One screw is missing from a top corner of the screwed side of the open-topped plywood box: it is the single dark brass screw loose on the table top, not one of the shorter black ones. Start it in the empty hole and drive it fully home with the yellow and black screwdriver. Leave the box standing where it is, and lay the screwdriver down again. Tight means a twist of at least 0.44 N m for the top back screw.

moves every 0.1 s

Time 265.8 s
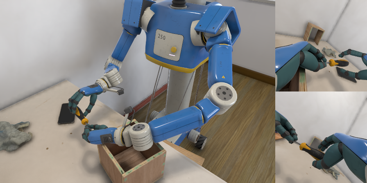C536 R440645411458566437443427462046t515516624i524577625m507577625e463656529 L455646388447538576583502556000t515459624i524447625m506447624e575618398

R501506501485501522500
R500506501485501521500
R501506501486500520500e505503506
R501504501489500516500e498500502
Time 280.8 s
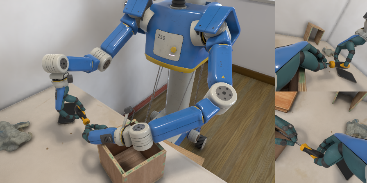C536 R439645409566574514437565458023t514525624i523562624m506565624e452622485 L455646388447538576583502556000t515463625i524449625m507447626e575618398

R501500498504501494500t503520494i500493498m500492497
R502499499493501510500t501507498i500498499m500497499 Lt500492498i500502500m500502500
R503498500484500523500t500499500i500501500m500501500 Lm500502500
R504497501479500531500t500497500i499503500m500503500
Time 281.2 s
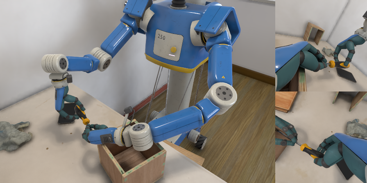C536 R439645409559580509431556453025t514525624i523564624m506566624e452626488 L455646388448538576583502556000t516461624i523450625m506447625e575618398

R504498502477500534500t500495500i500504500m500504500 Lm500503499
R505499504476500534500t501490500i500511500m500511500
R505500505476500534500t501493500i501510501m501509501 Lm500504498
R505501505476500534500i501507501m501505501
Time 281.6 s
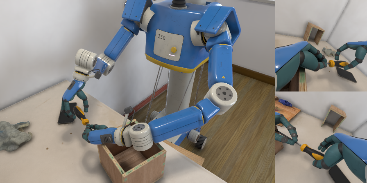C536 R440645409515597479417500444043t515517624i523573625m506576625e454642505 L455646388448538576583502556000t516460624i524450625m507446625e575618398

R504502504476499534500t501500500
R504503504477499532500i500501500e509523545
R503504505478500531500i500501500e511520542
R502504504479501529500e513517535
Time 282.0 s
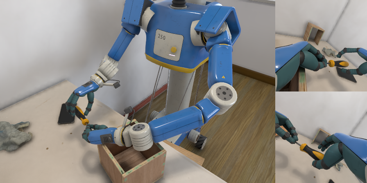C536 R440645410473581448430446452045t515516624i524576625m507577625e458652523 L455646388447538576583502556000t516460624i523451625m507446625e575618398

R502504503481500526500
R501505502484500524500
R501505502485500522500
R501505501485500521500e509506509
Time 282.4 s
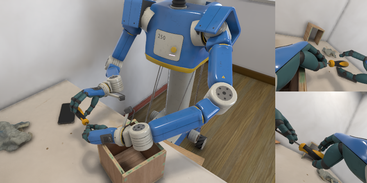C536 R440645410449553432455416469045t515517624i524576625m507577625e464657532 L455646388447538576583502556000t516460624i523451625m507446625e575618398

R501504500486500520500e502502504
R500502500491500513500 Li500501500m499505498
hold
hold
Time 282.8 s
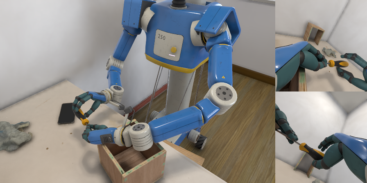C536 R440646410441533426471406481045t515517624i524576625m507577625e465658534 L455646388447538576583502556000t516460624i523451625m506447625e575618398

hold
R501501500500501500500t500505500i500496500m500496500
R502503501499502500500t500506500i500497500m500497500
Rt500504500i500496500m500496500
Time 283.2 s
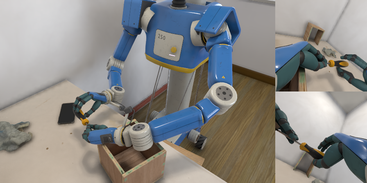C536 R441647411440532427471406482038t515521624i524574625m507574625e466658533 L455646388447538576583502556000t516459624i523452625m506447625e575618398

Rt500504500i500495500m500495500
Rt500503500i500495500m500495500
Rt500503500i500495500m500495500
R500499500t500504500i500495500m500495500
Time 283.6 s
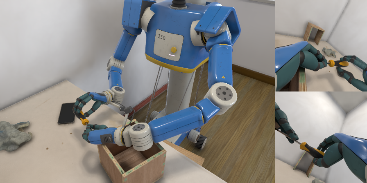C536 R440647411440532427471406483029t516524624i524567626m507568625e466658533 L455646388447538576583502556000t516459624i523452625m506447625e575618398

Ri500495500m500495500
Rt500499500i500494500m500499500
Rt500508498i500496499m500496498
Rt501519495i499493497m499492496
Rt502528491i498489496m499489495
Lt500496499m500505497
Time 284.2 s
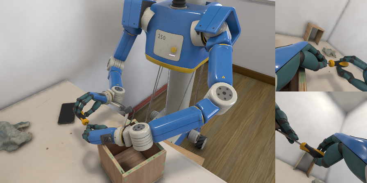C536 R441647411440532427471406483024t515526624i524564625m506565625e466658533 L455646388448538576583502556000t516459624i523452625m506447625e575618398

R500499500500500499500i498488496m500488496 Lt500497499m500504498
R500499499 Lt500499500m500501500
R501499497502500497500 Lt500501500i500499500m500499500
R500498497507500491500 Lt500503500i500496500m500497500
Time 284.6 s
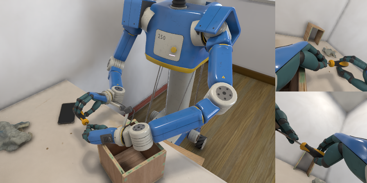C536 R441647410441534427469407482024t515526624i523564625m507565625e466659533 L455646388447538576583502556000t516460625i523452625m506446626e575618398

R499495497511500485500 Lt500505500i500494500m500495500
R499494497513499482500e500499492 Lt499505500i500491501m500494500
R499494497514499480500e492495488 Lt499503500
R498494497516499478500e487491482 Lm500499500
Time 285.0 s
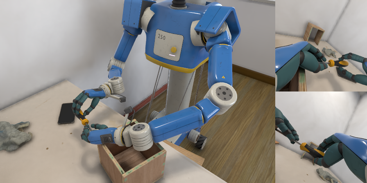C536 R440646410451558435449420467024t514525624i523564625m507565625e467658530 L455646388447538576583502556009t516465624i523443625m506440626e575618398

R497494496518499476500e486488475
R496494495520499473500e485484467 Li501499500
R496495495522499469500t505527492e485480459
R496496495524500467500e487476453 Li500499500
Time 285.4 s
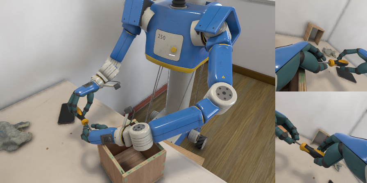C536 R439645409479587454426456450024t514525624i523563625m507565625e461653518 L455646388447538576583502556009t516465624i524441625m506441626e575618398

R496497495525500465500e489472450
R496498494525500464500
R496500494525500464500 Lt500495500i500505500m500505500
R496501494525501464500e486457458
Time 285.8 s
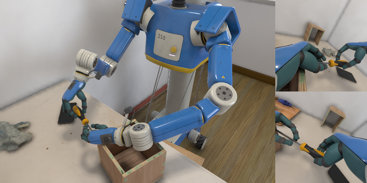C536 R439646409525596487418514444024t514525625i523563625m507565625e457641499 L455646388447538576583502556008t515464624i524442626m506442626e575618398

R496501495524501464500e484452462 Lt500495500i500506500m500506500
R496501496523501467500e489452465 Lt500495500i500505500m500505500
R498502496521501470500t506528490i499490497m499489496e494453467 Lt500497499i500501499m500501499
R500502497513501481500 Lt500494497i499502498m500501498
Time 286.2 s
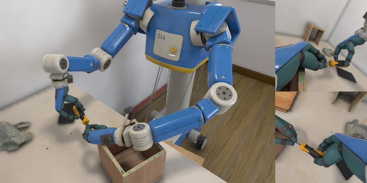C536 R439646409566574515437565458024t514525625i523563625m507565625e452622485 L455646388447538576583502556000t516461625i524448626m506448626e575618398

R501500498504501494500t504521494i499492498m499492497
R503498499493500510500t501507498i499497499m500497499 Lt500492497i500503499m500503499
R504497500485500523500t500499500i500501500m501501500 Lt499492498
R505497502479500531500t500497500i500503500m501503500
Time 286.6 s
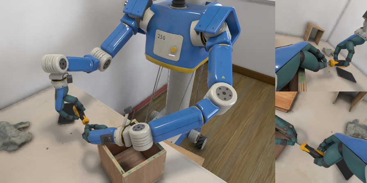C536 R439645409559580510431556454026t514524624i523565625m506566625e452626488 L455646388447538576583502556000t516460624i524449624m506448625e575618398

R505498502477500533500t500495500i500504500m500504500 Lt500493498i499502500
R505499503475500534500t501490500i500512500m500511500
R505500504475499534500t501493500i500513500m500511500
R505501505476499535500t501497500i500507500m500506500
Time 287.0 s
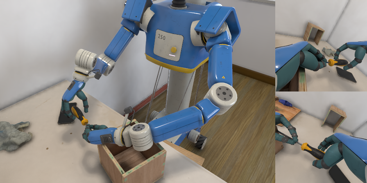C536 R439645409515597478418500443045t514516625i523576625m507576625e455642505 L455646388448538576583502556000t516458624i523449625m506448625e575618398

R505502505476500534500i500501500m500501500
R504503505476500533500m500499500
R503504505477500532500e513521543
R503504505479500529500e514517536
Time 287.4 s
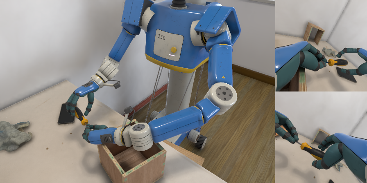C536 R440645410472581448431445452046t515516625i523577625m507577625e459653523 L455646388448538576583502556000t515458624i523449625m506448625e575618398

R502504504481501526500e515514528
R501505502484501523500
R501505501485500521500
R501505501486500520500
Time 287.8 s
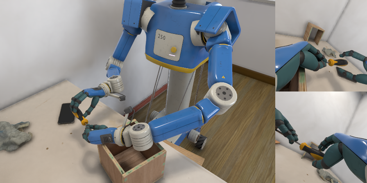C536 R440646410449552432455416470046t515516625i523577625m507577625e465658532 L455646388448538576583502556000t515458624i523449625m506448625e575618398

R501505501487500520500e503502504
R500502500491500513500
R500501500496500505500
hold
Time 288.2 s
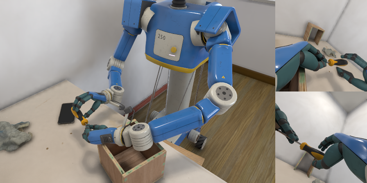C536 R440646410441533426471406481046t515516625i523577625m507577625e466658534 L455646388448538576583502556000t515458624i523449625m506448625e575618398

hold
R499499499
R498499499t500505500i500495500m500495500
R497498498501499500500
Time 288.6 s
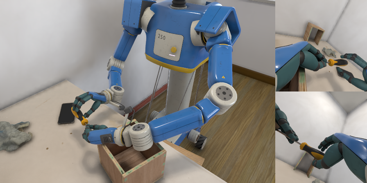C536 R440646410441533426471406481041t515518625i523575625m507575625e466658533 L455646388448538576583502556000t515458624i523449625m506448625e575618398

R497498498501498500500t500505500i500495500m500495500
Rt500504500i500496500m500495500
Rt500504500i500496500m500495500
Rt500505500i500496500m500495500
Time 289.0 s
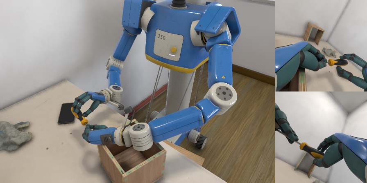C536 R439646410442533425471406480031t515523625i523569625m507568625e465658534 L455646388447538576583502556000t515458624i524449625m506448625e575618398

Rt500500499i500496500m500495500
Rt500499500i500496500m499500500
Ri500496500
Ri500495500m500501500
Rt501506499i500499499m500497499
Rt501515497i499496498m500493498
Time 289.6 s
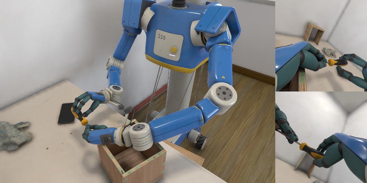C536 R439646410442533425472406480029t515522625i524564625m506567625e465658534 L455646388448538576583502556000t515458624i524449625m506448625e575618398

Rt502521495i499493498m500491497
Ri499491498
R500500499t501519495i499490498m500490497 Lt500496499i500501499m500502499
R501499498501500499500m499490497 Lt500501500i500498500m500498500
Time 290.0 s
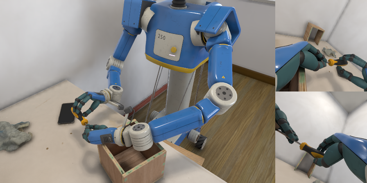C536 R439646410442533425471406480025t515525624i524564625m507566625e465658534 L455646388447538576583502556000t515458624i524449625m506448625e575618398

R501498497504500495500 Lt500506500i501494500m500494500
R501497497508501489500t502521494i499490497m499490496 Lt500507500i501493500m500494500
R501496497512501484500t503523493i499489496m500489495 Li500493500m500495500
R500495498514501481500t503526492i498488496m500488495e497497489 Lt500503501
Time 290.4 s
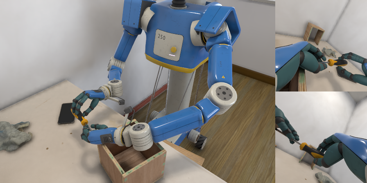C536 R439646409448551432456415470025t514524624i524563625m506565625e467659532 L455646388447538576583502556008t515465624i524441625m506441625e575618398

R500494497515500479500e490493484 Li499499501
R500495497517500476500t504527491e487490478
R499496497519500473500e486487470 Li500501500
R498496496522501470500e486482462
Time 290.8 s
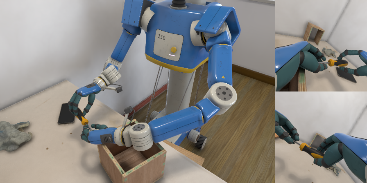C536 R439645409471580448431444453025t514524625i523563625m507565624e462655524 L455646388447538576583502556010t515466625i524441625m506440625e575618398

R497496495524501467500e487478455
R496496495525500465500
R496498495525500464500
R496499495525500464500
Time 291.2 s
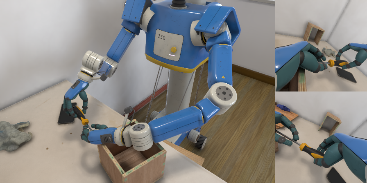C536 R439645409514597479417500444025t514524624i523563625m507565624e458645506 L455646388447538576583502556010t515466625i524441625m506440625e575618398

R497500495524500465500e489461455 Lt500494500i500504500m500504500
R497501495524500465500e484454461
R497501495524501465500e486451464 Lt500494500i500505500m500505500
R497502496523501467500 Lt500498499i500505500m500505500
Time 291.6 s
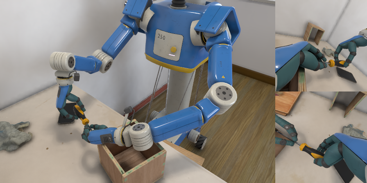C536 R439646409558581509431555454025t514524624i523563625m507565624e453629490 L455646388447538576583502556001t515461625i524446625m506445625e575618398

R500502497517501475500 Lt500499499i500505500m500505500
R501500498509501487500 Lt500494498i500500499m500500499
R502499499499500502500t503514497i500494499m500495499 Lt500490497i499501498m500500498
R503497499489500517500t499500500i500499500m500499500 Lm500500499
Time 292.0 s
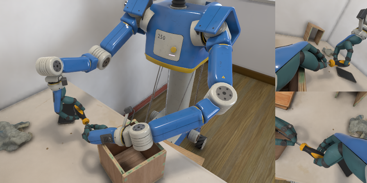C536 R439645409566573515437566458026t514524625i523564625m507566625e452620484 L455646388447538576583502556000t516460624i524448624m506447624e575618398

R504497500481500527500t500498500i500502500m500502500 Li499501500
R505497502477499532500t500496500i499504500m500503500
R506498503476499534500t501491500i500511500m500510500
R506499504476499534500t501493500i500513500m500511500
